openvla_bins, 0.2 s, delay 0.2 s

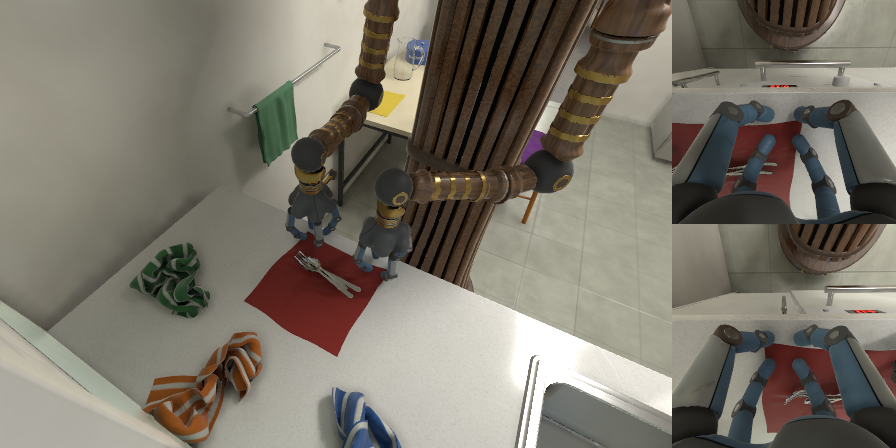R -64 26 1006, 0 67 74, 26 72 -64, 45, tips 0 -32 179, 32 0 179, 0 33 179, -33 0 179. L 123 109 933, 0 67 75, 96 -20 17, 46, tips 0 33 179, 32 0 178, 0 -33 179, -33 0 179. Camera 1701, 0 -67 -75

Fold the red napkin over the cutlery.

128 129 128 128 128 128 60 128 128 128 128 128 128 128 128 128 128 128 128 128 129 129 128 128 128 60 128 128 128 128 128 128 128 128 128 128 128 128
